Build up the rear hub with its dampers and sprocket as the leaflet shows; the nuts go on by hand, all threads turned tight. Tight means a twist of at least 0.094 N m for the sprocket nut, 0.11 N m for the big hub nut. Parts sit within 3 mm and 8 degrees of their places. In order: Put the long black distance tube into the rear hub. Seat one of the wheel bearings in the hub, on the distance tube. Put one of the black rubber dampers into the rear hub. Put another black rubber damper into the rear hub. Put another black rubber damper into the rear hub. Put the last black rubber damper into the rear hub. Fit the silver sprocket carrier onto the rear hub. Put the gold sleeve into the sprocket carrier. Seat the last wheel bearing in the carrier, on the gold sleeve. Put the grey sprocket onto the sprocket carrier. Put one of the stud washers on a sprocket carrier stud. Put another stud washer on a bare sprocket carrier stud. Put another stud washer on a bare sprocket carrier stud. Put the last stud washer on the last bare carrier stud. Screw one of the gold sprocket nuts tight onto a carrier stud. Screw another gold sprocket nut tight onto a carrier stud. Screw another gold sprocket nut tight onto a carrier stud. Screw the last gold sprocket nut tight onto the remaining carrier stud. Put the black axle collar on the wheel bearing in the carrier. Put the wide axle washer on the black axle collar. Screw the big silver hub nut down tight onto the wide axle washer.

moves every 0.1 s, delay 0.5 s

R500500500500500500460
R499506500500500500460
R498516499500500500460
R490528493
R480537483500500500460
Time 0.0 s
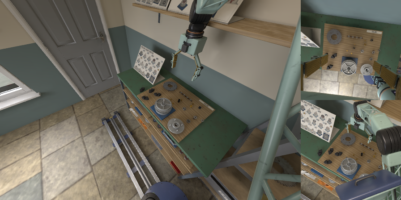C550 R559609404500600500559500419176e551472299

R477543481501500500460
R483548487501500500460
R492543494500500500460
R497532497500500500460
R499517499500500501460
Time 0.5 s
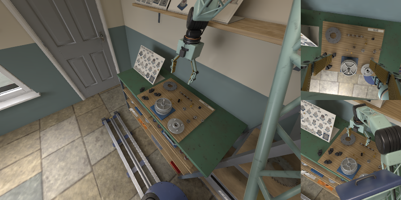C550 R557615403500600500559500419153e550473300

R500506500500500501460
R500500500500500500467
hold
hold
hold
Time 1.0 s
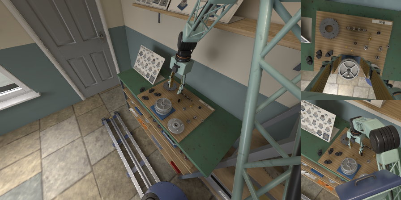C550 R550638397501600500559500419074e547478306

Re501501498
Re500503496
Re500506495
R500499500e500507493
Re500508493
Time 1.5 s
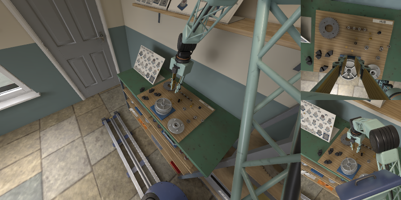C550 R550639397500600500559500419034e547479307

Re500510492
Re500512491
Re500513491
Re500513491
Re500513491
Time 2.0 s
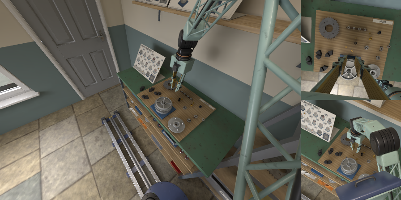C550 R550634397500600500559500419034e547476305

Re500514492
Re500514492
Re500514492
Re500515492
Re500514493
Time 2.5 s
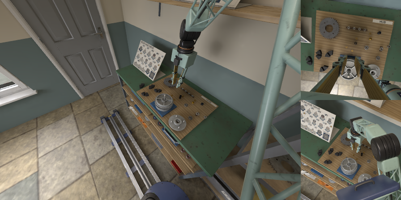C550 R550624397500600500559500419034e546472300

Re500512495
Re500509496
R500501500e500507497
Re500505499
hold
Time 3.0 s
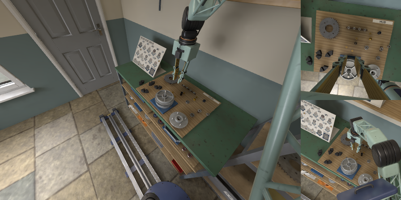C550 R550613397500600500559500419034e546468295

hold
hold
R502501500
R504501500 B500500502
R507500500500501500500 B500500505
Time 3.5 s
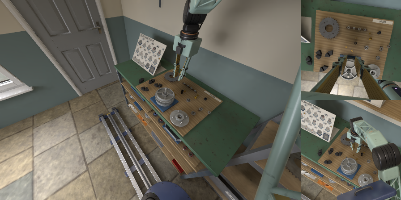C550 R550608397500600500559500419034e546468293

R509500499500502500500 B500500507
R512500499500502500500 B500500508
R515500499500502500500 B500500510
R518500498500502500500 B500500513
R520500497500503500500 B500500515
R523501497500503500500 B500500516
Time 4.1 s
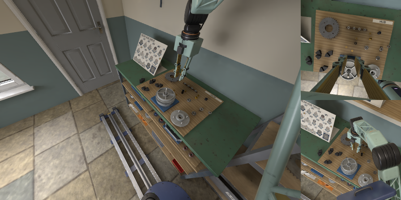C550 R552608397500600500559500419034e547468293

R525501497500504500500 B500500517
R526500496500504500500 B500500518
R528500495500504499500 B500500520
R530500495500504499500 B500500521
R531500494500504499500 B500500523
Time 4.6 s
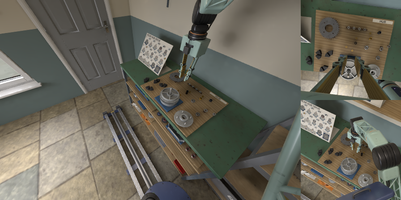C550 R561608396500600500555500416034e552468293

R532500493500505500500 B500500523
R532500493500505500500 B500500524
R534500492500505499500 B500500524
R533500491500505499500 B500500524
R533500490500505499500 B500500524
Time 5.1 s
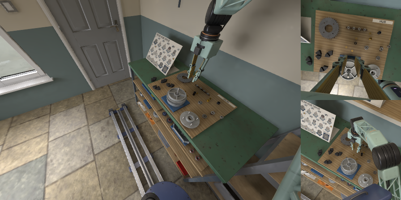C550 R576608394500600500548500412034e559467291

R533500490500504500500 B500500525
R532500489500504500500 B500500524
R531500489499505499500 B500500523
R531500489499505499500 B500500523
R529500489500504499500 B500500523
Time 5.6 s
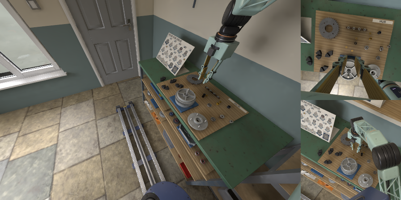C550 R594608390500600500540501408034e567467289

R528500489500504499500 B500500521
R525500489500504500500 B500500520
R524500490500504500500 B500500519
R522500490500503499500 B500500517
R520500491500503499500 B500500515
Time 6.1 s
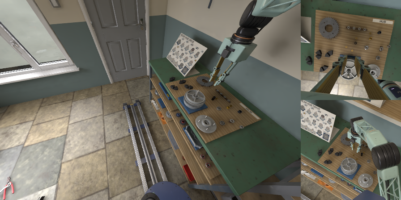C550 R611608384500600500532500405034e575467286

R517500491500503500500 B500500514
R515500492499503500500 B500500512
R512500494 B500500510
R510500495500501499500 B500500508
R508500496 B500500506
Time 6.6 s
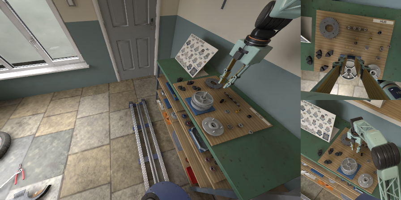C550 R624608378500600500526500403034e581467284

R505500497500501500500 B500500504
hold
R501500500
hold
hold
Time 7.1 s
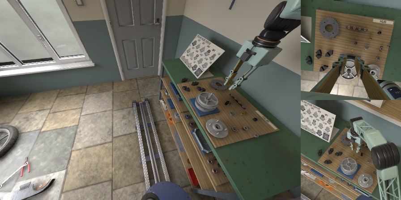C550 R631608375500600500522500402034e585467282

hold
R504506500500495500500
R509514499500490500500
R516525498500483500500
R522533498500476500500
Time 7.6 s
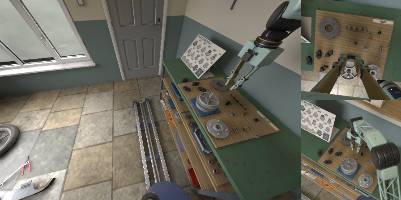C550 R632608374500600500521500402034e585467282

R528541498500470500500
R530546497501467500500
R528543497501469499500
R524536497501475499500
R515527499501483499500
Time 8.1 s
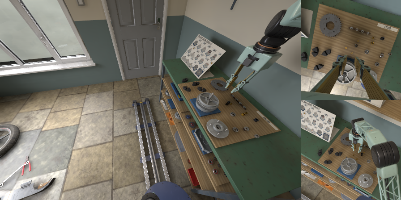C550 R637616374500600500540500408034e588469284

R509520499501491498500
R503510499501496498500
hold
hold
hold
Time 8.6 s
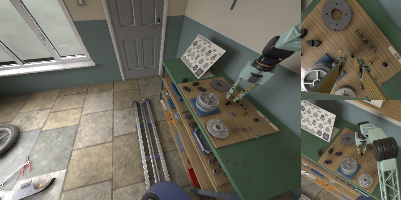C550 R651637373498600499581501441034e601481293

hold
hold
hold
R500506501
R500512501
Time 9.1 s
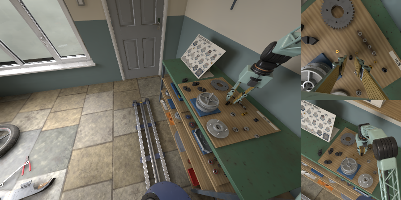C550 R652641372500600500584500446034e603483294

R500514500
R500510500
R500505500
hold
hold
R500499500500500500477
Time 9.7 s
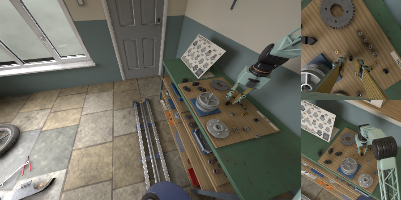C550 R652645373500600500584500446034e603484295

hold
hold
hold
hold
hold
R500500500500500500492
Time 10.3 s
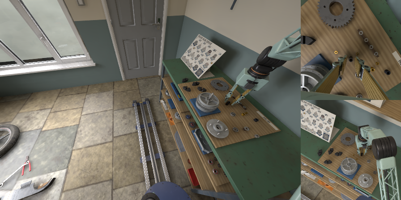C550 R652646372500600500584500446034e604485296

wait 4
R500491500
R499480500
R493467499
R485460499
R473456498
R462457497
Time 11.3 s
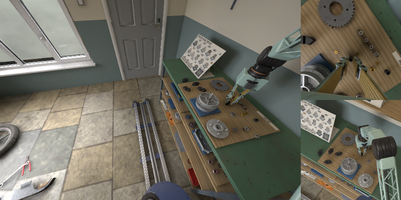C550 R652646372500600500584500446018e604485296

R453463496
R448467495
R447470495
R448470495
R452473496
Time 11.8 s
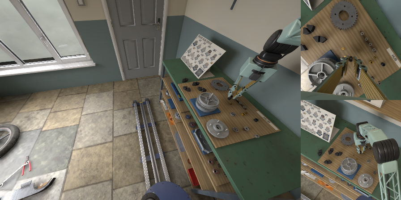C550 R644627372501600501584500446018e596476289

R459478497
R473492498
R485504498
R495509500
hold
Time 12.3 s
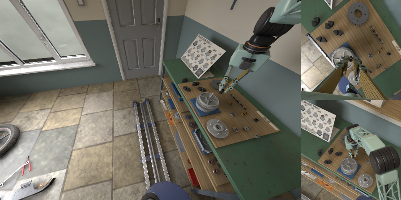C550 R617609369502600501584499446018e578462278

hold
hold
hold
hold
hold
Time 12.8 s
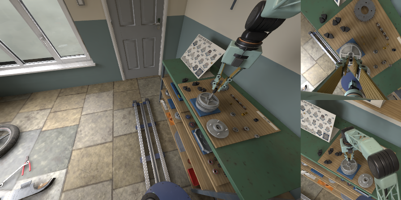C550 R606607368500600500584500446018e571459275

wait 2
R499503500
R499507499
R500510500
R500511500
R500517500
R500523500
R500526500
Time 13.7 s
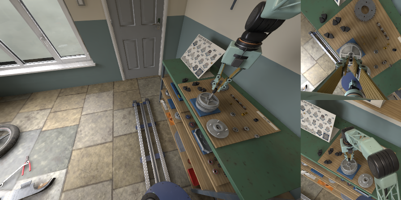C550 R606608368500600500584500446018e571459275

R500526500
R500525500
R500524500
R500520500
R500513500
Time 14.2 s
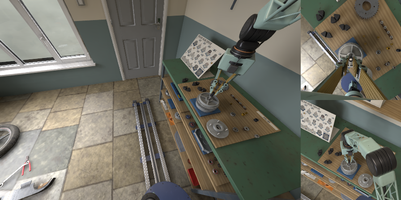C550 R606617368500600499584500446018e573462279

R500505500
hold
hold
hold
R500501500500500500511
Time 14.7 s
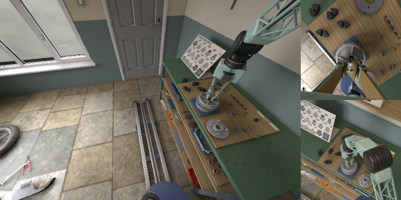C550 R606630368500600499584500446018e575467286

hold
hold
hold
hold
hold
R500490500
